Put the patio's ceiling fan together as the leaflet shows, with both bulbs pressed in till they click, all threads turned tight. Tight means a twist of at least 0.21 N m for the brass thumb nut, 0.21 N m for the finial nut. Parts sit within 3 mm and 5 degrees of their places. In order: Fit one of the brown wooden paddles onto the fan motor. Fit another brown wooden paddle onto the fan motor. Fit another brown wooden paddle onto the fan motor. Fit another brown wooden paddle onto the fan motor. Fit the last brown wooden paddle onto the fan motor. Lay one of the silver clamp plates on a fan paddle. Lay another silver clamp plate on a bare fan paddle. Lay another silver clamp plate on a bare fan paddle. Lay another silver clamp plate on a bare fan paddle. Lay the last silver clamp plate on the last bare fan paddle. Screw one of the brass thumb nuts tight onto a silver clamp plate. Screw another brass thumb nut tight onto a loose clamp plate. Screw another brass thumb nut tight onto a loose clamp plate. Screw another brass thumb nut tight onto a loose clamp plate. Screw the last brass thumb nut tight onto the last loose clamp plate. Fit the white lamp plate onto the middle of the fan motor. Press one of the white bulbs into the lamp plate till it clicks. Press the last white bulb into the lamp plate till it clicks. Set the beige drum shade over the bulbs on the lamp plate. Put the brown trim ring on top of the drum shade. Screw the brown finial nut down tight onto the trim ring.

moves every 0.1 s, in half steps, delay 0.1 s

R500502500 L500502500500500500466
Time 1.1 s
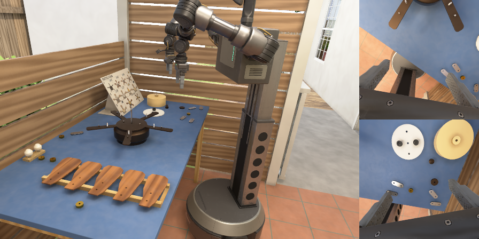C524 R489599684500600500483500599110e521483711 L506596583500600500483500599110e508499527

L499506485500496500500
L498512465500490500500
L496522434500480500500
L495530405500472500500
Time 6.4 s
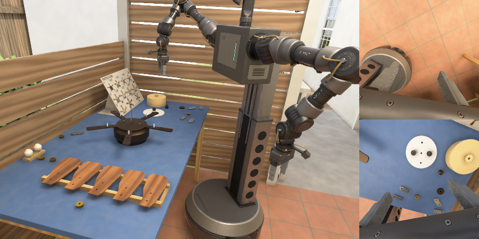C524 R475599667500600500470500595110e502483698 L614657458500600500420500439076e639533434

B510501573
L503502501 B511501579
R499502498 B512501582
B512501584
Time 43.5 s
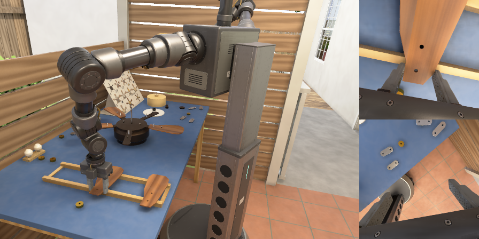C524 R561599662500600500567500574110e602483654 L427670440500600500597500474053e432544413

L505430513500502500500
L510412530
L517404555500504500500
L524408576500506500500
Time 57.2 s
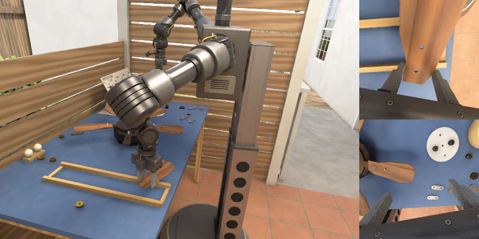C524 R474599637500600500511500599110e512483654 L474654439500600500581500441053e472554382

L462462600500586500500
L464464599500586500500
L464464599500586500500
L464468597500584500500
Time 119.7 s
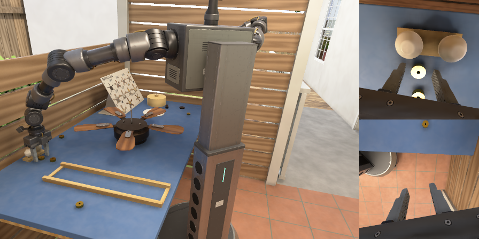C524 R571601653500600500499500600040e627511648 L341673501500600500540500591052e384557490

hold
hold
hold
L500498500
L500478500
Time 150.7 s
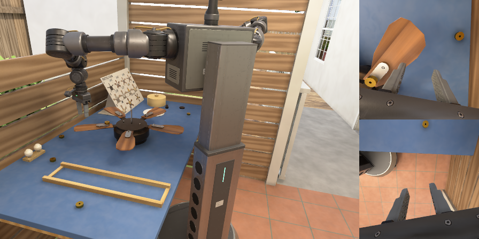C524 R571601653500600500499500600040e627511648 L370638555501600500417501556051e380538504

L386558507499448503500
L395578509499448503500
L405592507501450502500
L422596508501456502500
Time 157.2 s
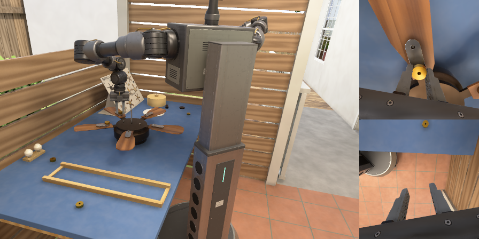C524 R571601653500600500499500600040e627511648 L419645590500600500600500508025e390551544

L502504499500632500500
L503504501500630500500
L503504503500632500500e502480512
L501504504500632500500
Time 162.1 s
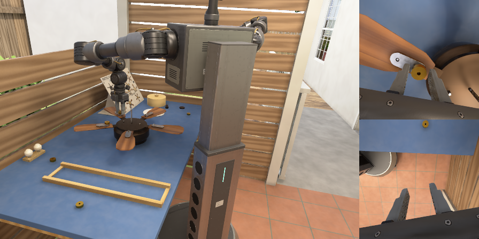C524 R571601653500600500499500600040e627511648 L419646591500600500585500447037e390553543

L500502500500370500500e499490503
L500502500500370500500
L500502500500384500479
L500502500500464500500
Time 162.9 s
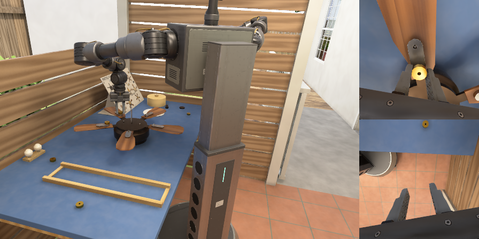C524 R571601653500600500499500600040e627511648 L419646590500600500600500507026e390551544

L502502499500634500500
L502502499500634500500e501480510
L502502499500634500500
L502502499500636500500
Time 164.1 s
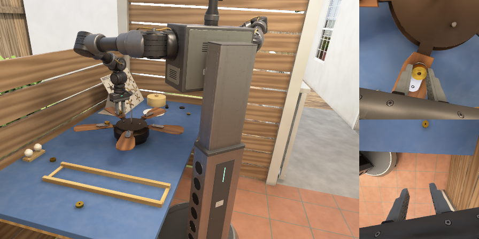C524 R571601653500600500499500600040e627511648 L419646591500600500421500439026e391542549

L501502497500634500500e501494502
L501502497500636500500
L501502497500636500500
L501502497500636500500e500498500
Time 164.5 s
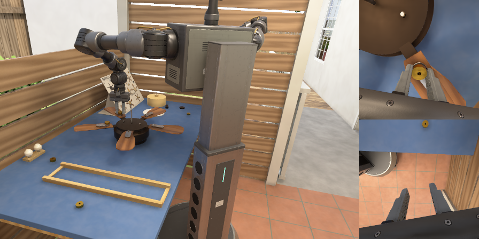C524 R571601653500600500499500600040e627511648 L419646591500600500406500534026e392539551

L501502497500636500500
L501502497500636500500e499508496
L499502498500636500500
L499502498500634500500
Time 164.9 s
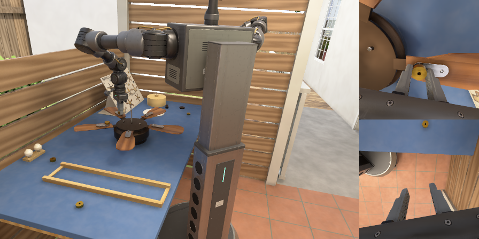C524 R571601653500600500499500600040e627511648 L419646591500600500457500590026e392539551

L499502498500628500500
L500502500500586500500
hold
hold
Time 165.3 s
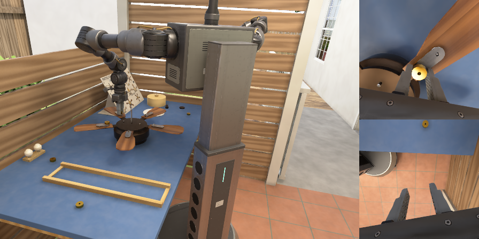C524 R571601653500600500499500600040e627511648 L419646590500600500536500593026e393537552

hold
hold
L500502500500450500510
L500502500500402500500
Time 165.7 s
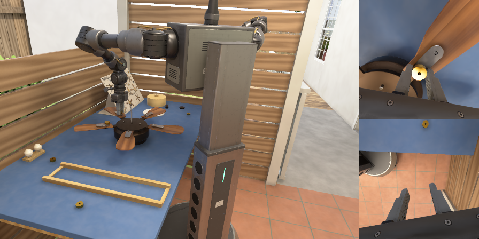C524 R571601653500600500499500600040e627511648 L419646590500600500536500593026e393537552

L500502500500368500500
L500502500500366500500
L499502498500366500500
L499502498500366500500e497518491
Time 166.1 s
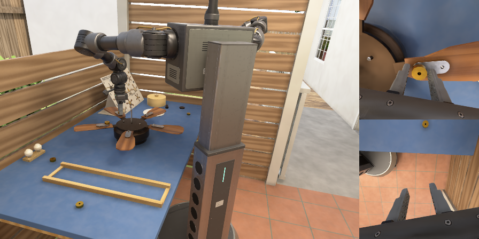C524 R571601653500600500499500600040e627511648 L419646591500600500455500590036e392541550

L500502500500366500500
L503502501501366502500
L500502500501364502500
L500502500500366500500
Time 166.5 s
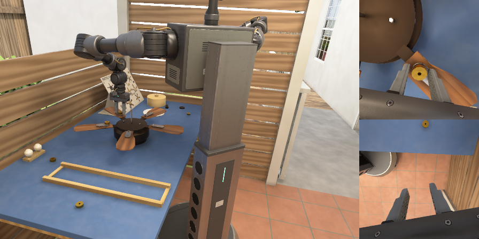C524 R571601653500600500499500600040e627511648 L419646591500600500402500522036e391545547

L499504498500364500500e496512489
L500502500500366500500
L500502500500366500500
L500502500500366500500
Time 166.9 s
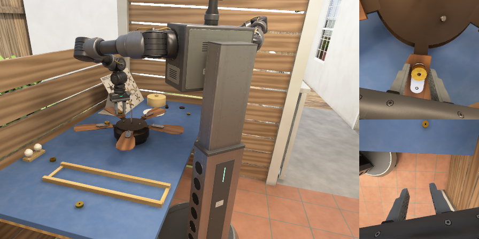C524 R571601653500600500499500600040e627511648 L419646590500600500422500438036e390548546

L499502498500366500500
L500502500500366500500e501514496
L500502500500366500500
L500502500500366500500e503508501
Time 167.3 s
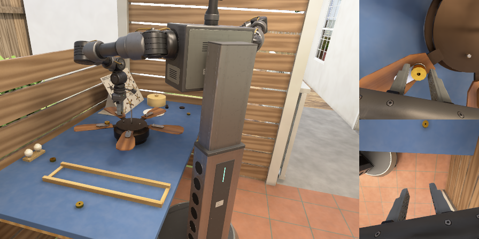C524 R571601653500600500499500600040e627511648 L419646590500600500498500400036e390552544

L500502500498364501500e501498502
L500502500500364500500
L500502500500366500500e500500500
L499502498500364500500e497492499
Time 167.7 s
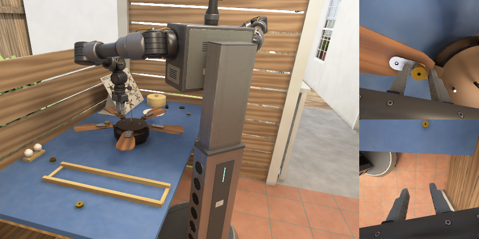C524 R571601653500600500499500600040e627511648 L419646591500600500577500436036e390553544

L500502500500366500500
L500502500500364500500
L500502500500366500500e501512496
L500502500500380500479
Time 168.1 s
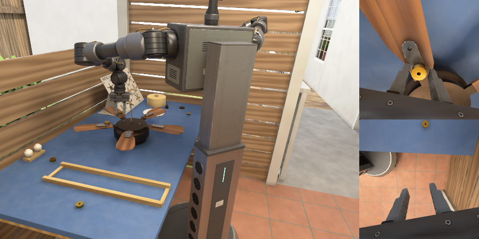C524 R571601653500600500499500600040e627511648 L419646591500600500598500519036e390553543

L500502500500464500500
L502502499500556500500
L502502499500620500500
L502502499500636500500e498478507
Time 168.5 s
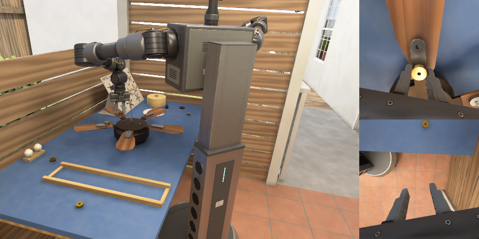C524 R571601653500600500499500600040e627511648 L419646591500600500596500528027e391554543

L502502499500636500500
L502502499500634500500
L502502499500636500500
L502502499500636500500e501480510
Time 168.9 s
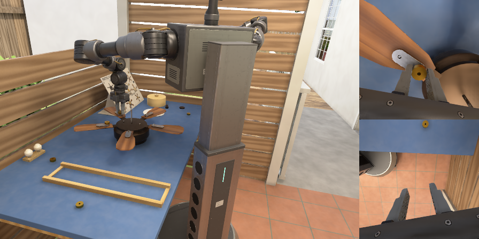C524 R571601653500600500499500600040e627511648 L419646591500600500582500443027e390551544

L502502499500636500500
L502502499500634500500
L502502499500634500500
L502502499500634500500e502476512
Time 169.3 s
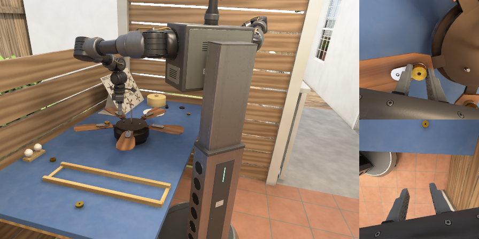C524 R571601653500600500499500600040e627511648 L419646591500600500508500400027e390548546

L502502499500636500500
L502502499500636500500
L502502499500636500500
L502502499500636500500e505478513
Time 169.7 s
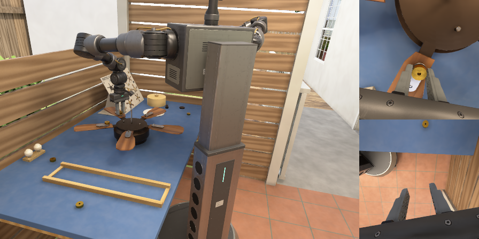C524 R571601653500600500499500600040e627511648 L419646591500600500428500431027e391544548

L502502499500636500500
L502502499500636500500
L502502499500634500500
L502502499500636500500e501494502
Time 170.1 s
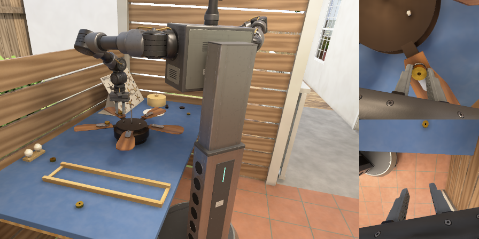C524 R571601653500600500499500600040e627511648 L419646591500600500401500512027e392540550

L502502499500636500500
L502504499500636500500e499504498
L502504499500636500500
L502504499500634500500
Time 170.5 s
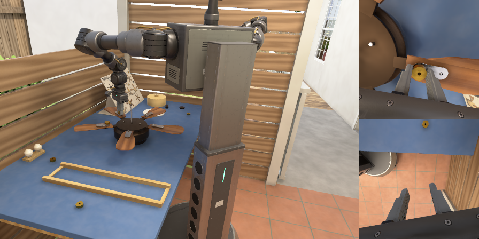C524 R571601653500600500499500600040e627511648 L419646591500600500457500590027e392539551

L502504499500634500500
L502504499500626500500
L502504499500586500500
hold
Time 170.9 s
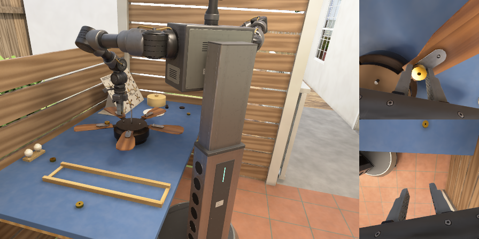C524 R571601653500600500499500600040e627511648 L419646591500600500529500596027e393537552

hold
hold
L502502499500450500510
L502502499500402500500
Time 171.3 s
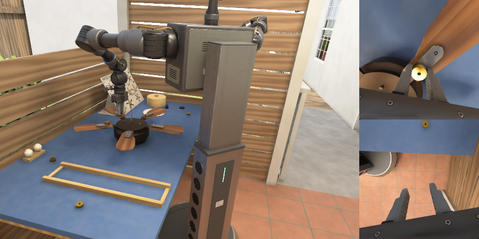C524 R571601653500600500499500600040e627511648 L419646591500600500537500593027e393536553

L502502499500368500500
L499502498500364500500e493516486
L498502501500362500500
L498504501500366500500
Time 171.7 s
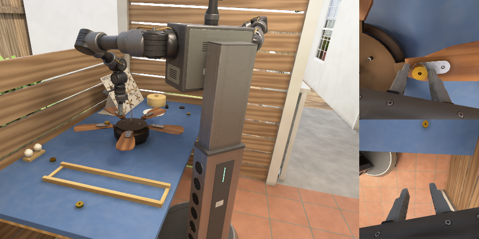C524 R571601653500600500499500600040e627511648 L419646590500600500447500585037e392541550

L500504500500364500500
L499502498501364502500
L500500500501364502500e497514491
L500502500500366500500
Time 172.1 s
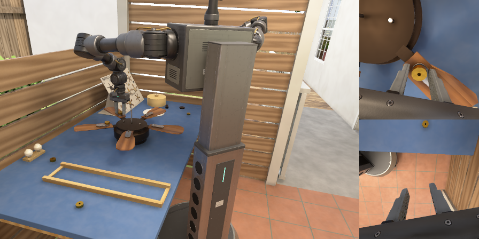C524 R571601653500600500499500600040e627511648 L419646590500600500403500522037e391544548

L500502500500366500500
L500502500500366500500
L500502500500366500500
L500502500500364500500e500514494
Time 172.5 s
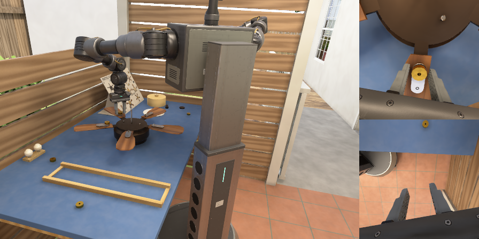C524 R571601653500600500499500600040e627511648 L419646590500600500428500430037e390549545

L500502500500364500500
L500502500500366500500
L500504500500366500500
L500502500500366500500e501514496
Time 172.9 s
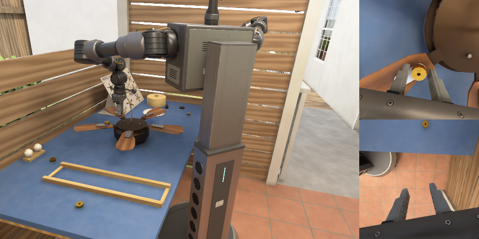C524 R571601653500600500499500600040e627511648 L419646590500600500498500400037e390551544

L500502500500366500500
L500502500500364500500e501498504
L499502498500366500500
L500500500500366500500e501498502
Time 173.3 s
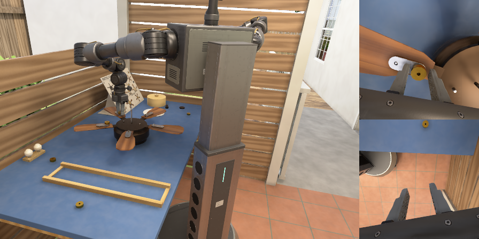C524 R571601653500600500499500600040e627511648 L419646591500600500576500435037e390554543

L501504497499364498500e501498504
L501502502499364498500
L500502500500364500500e500500500
L500502500500380500479
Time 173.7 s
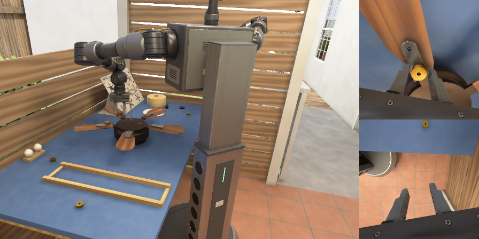C524 R571601653500600500499500600040e627511648 L419646591500600500598500518037e390553543

L500502500500464500500
L500502500500556500500
L500502500500618500500
L502502499500634500500e499478509
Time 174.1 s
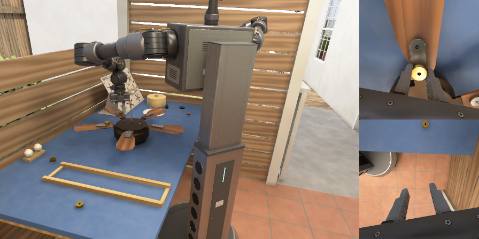C524 R571601653500600500499500600040e627511648 L419646590500600500596500528026e391554543

L502502499500636500500
L502502499500636500500
L502502499500636500500
L502502499500636500500e501478510
